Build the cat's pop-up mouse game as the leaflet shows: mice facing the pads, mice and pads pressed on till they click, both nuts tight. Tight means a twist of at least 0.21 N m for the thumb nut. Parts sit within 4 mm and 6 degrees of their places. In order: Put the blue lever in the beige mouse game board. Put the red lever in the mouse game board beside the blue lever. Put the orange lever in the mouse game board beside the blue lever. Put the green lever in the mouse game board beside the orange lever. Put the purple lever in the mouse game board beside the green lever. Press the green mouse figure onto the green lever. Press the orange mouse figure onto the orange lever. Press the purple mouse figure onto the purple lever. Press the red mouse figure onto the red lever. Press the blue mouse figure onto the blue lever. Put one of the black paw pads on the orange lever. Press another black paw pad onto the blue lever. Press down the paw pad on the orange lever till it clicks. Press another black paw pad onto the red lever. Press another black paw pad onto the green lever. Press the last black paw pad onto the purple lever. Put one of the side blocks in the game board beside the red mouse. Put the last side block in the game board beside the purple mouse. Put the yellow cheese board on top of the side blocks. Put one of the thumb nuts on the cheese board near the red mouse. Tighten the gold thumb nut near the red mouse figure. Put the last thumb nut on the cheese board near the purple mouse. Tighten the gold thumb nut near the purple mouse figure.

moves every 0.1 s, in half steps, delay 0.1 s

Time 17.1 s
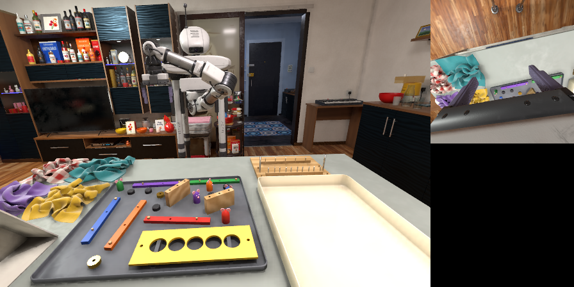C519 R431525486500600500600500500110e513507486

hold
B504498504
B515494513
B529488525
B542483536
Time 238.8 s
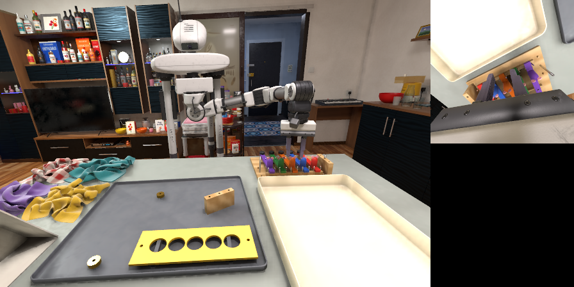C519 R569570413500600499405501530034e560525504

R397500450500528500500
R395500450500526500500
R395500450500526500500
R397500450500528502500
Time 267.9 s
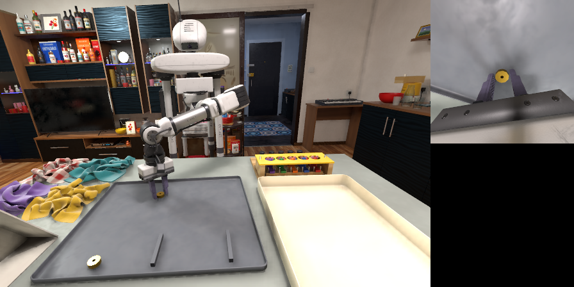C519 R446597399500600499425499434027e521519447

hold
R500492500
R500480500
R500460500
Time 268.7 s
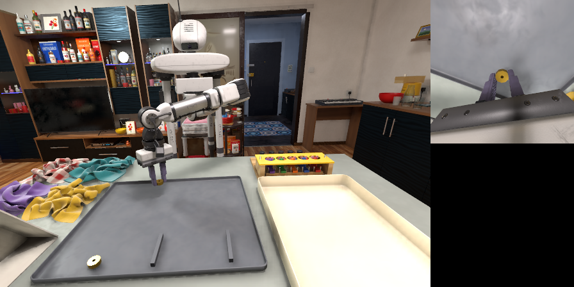C519 R448582400500600499427499432026e522514450

R595454519502466500500e565490558
R615480524502458500500e578516566
R621496527502452500500e578524572
R623500525500450498500e568508580
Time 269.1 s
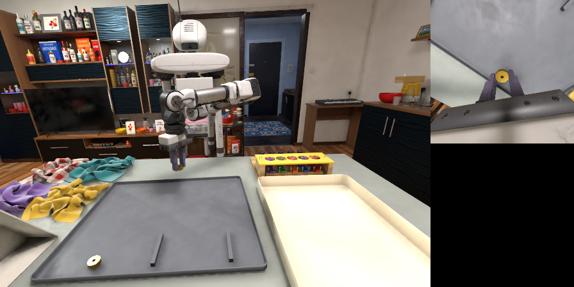C519 R469573404499600499447499415026e536514462

R621500525500450498500
R621500525502448500500
R621500525502448500500
R621500525500448500500
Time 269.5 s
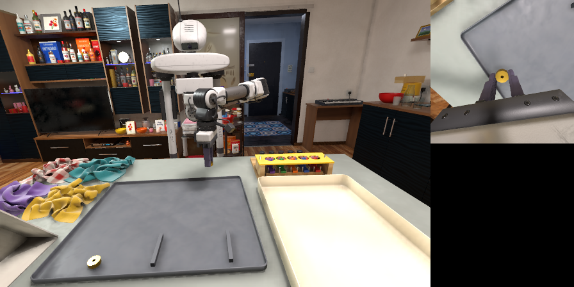C519 R495573410500600499483499401026e549514480

R621500525500450500500
R621500525500450500500
R621500525502448498500e520502567
R621500525502448498500
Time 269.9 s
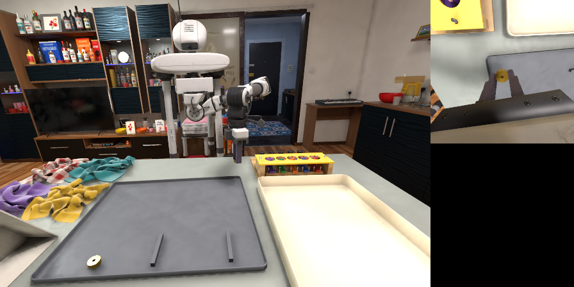C519 R521573415499600499522499402026e556513498

R621500525500450500500
R621500525500450500500
R621500525500450498500
R621500525500448498500
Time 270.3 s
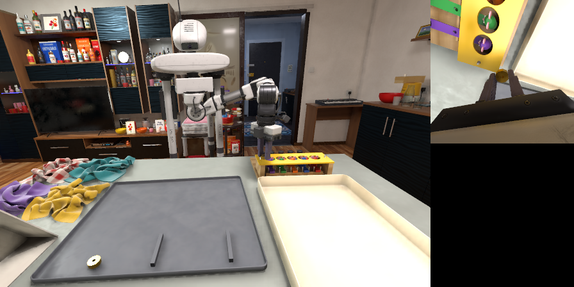C519 R548573420499600500557500418026e558514510

R621500525500448500500
R621500525500450500500
R621502525500450498500
R621502525500448498500e504512500
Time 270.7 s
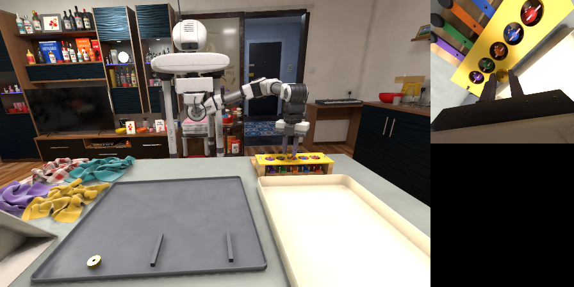C519 R574573426499600499583500445026e559514515

R621500525500448498500e504516492
R613502522500450498500
R597502519500450498500
R575504514500452498500
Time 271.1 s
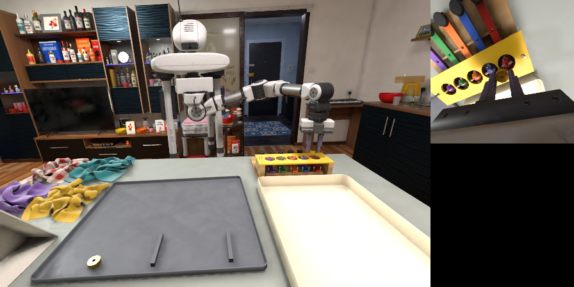C519 R599573431500600499598500481026e560517514

R556504509500458498500
R538506506500468500500
R522506503500476500500
R510506501500486500500
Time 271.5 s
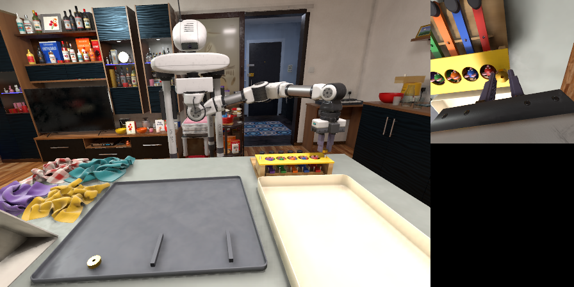C519 R610574434500600499600500509026e560519510

R502502500500494498500
R500500500
hold
hold
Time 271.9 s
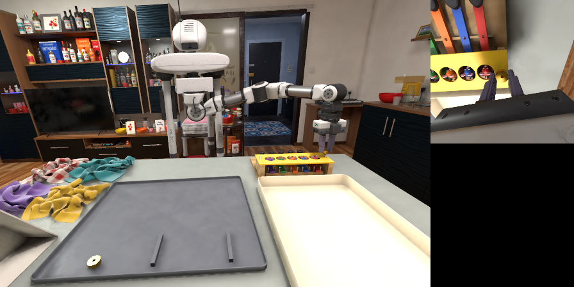C519 R611574434501600499599500514026e560519509

hold
R500500498
R500502496
R500506498
R500508500
R500510500
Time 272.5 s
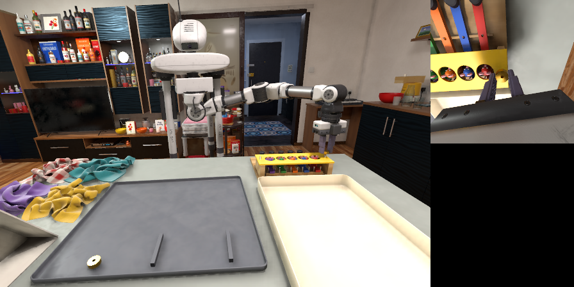C519 R611575433501600499599500514026e560520509

R500510500
R500514500
R500516500
hold
hold
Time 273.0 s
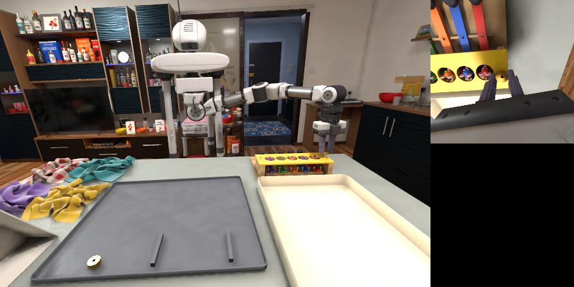C519 R611576433501600498599499514026e560520509

R500502500
R500488500
R500486500
R500488500
hold
